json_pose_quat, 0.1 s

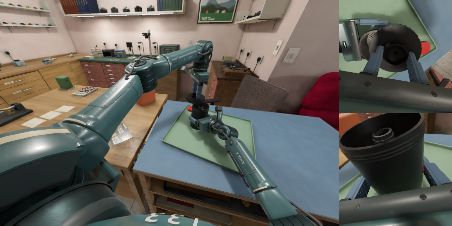R 617 215 926, 52 81 -26, 84 -54 0, 87. L 626 250 1053, 0 1 -100, 70 72 0, 44. Base. Camera 101 51 1320, 66 47 -58, 58 -82 0
{"right": {"position": [0.617, 0.215, 0.926], "rotation": [0.291, -0.699, -0.378, -0.533], "gripper": 0.087}, "left": {"position": [0.626, 0.250, 1.053], "rotation": [0.002, -0.376, -0.926, -0.003], "gripper": 0.044}, "base": [0.000, 0.000, 0.000]}

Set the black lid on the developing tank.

{"right": {"position": [0.614, 0.209, 0.924], "rotation": [0.291, -0.698, -0.378, -0.533], "gripper": 0.079}, "left": {"position": [0.625, 0.250, 1.053], "gripper": 0.035}}
